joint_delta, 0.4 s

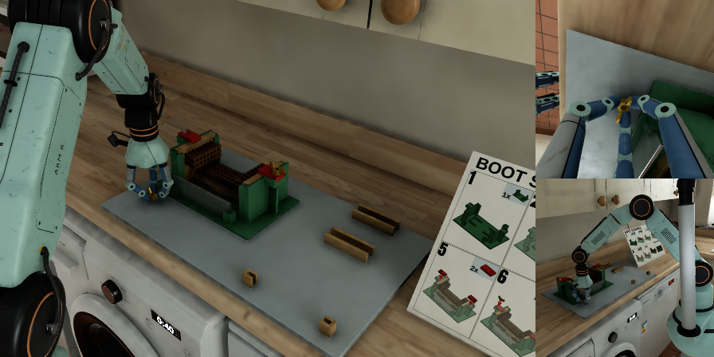R joints -35 31 96 -6 45 53, 421 305 31, 2 2 -100, 97 -25 2, 14, tips 0 -16 147, 12 7 147, -13 8 146. Torso joints 280. Base. Camera -124 -482 658, 65 54 -53, 64 -77 2

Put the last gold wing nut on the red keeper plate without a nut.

R501400620453315411486t500504498i496497498m503497498
